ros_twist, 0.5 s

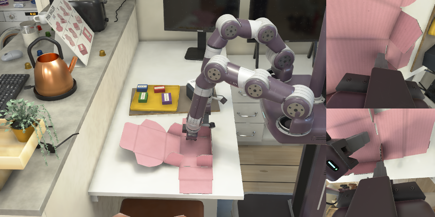R 382 -82 85, -3 10 -99, 0 -100 -10, 0. L 456 -42 31, 11 -48 -87, -7 -87 48, 0. Base. Camera 410 1380 1164, 10 -82 -56, -100 -8 -5

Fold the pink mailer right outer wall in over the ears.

right_twist: {linear: {x: 0.000, y: 0.001, z: 0.000}, angular: {x: 0.00, y: 0.00, z: 0.00}}
right_gripper: {position: 0.000}
left_twist: {linear: {x: -0.047, y: 0.185, z: 0.123}, angular: {x: 0.46, y: -0.49, z: 0.14}}
left_gripper: {position: 0.092}
cmd_vel: {linear: {x: 0.000, y: 0.000}, angular: {z: 0.000}}
